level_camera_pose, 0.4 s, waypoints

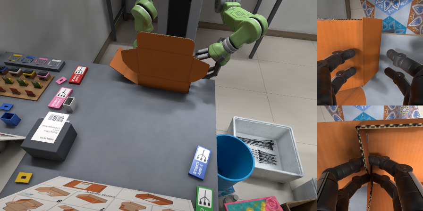R -47 597 684, -2 100 -10, 98 0 -22, 0, tips 18 -9 144, 18 3 143, -18 7 145, -18 -5 144. L 192 549 635, -55 83 11, 81 56 -17, 52, tips 19 35 147, 18 -33 146, -18 -33 146, -18 35 146. Base. Camera 634, 3 79 62, 100 -3 0
R488649421498600490598500478000t500500500i500500500m500500500r500500500 L548637409445583511581556483052t500500500i500500500m500500500r500500500 B500500500

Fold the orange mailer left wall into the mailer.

R488652421498600492598500479000t500529481i500461469m500457465r500541467 L541641410450586511584551482029t500486497i500519496m500520496r500480496
